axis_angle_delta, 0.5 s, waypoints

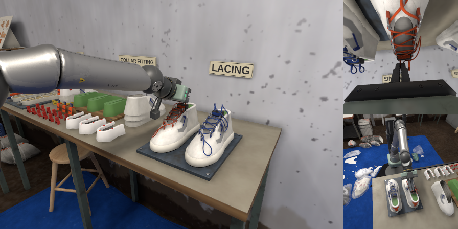R 694 15 154, 88 1 -48, -1 100 0, 3. Base. Camera 69 -349 374, 77 52 -36, 56 -83 0

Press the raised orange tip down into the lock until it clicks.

position: -0.3 0.1 0.2; rotation: -0.37 -0.03 0.93 0.4; gripper: 1.8
base: 0.0 0.0 0.0
